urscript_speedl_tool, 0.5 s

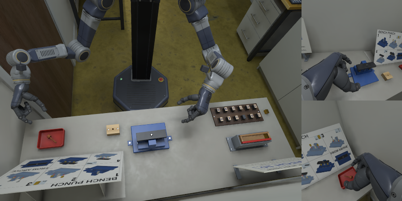R -418 756 316, 60 66 -45, -60 0 -80, 36, tips 15 12 125, 15 82 126, 6 44 74, -10 40 66, -21 39 60. L 188 725 338, -72 68 -11, -14 0 99, 47, tips 15 -4 124, 15 -89 125, 6 -43 74, -10 -40 66, -21 -39 59. Base. Camera 900, 7 88 47, 100 -7 0

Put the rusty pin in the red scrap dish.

halt
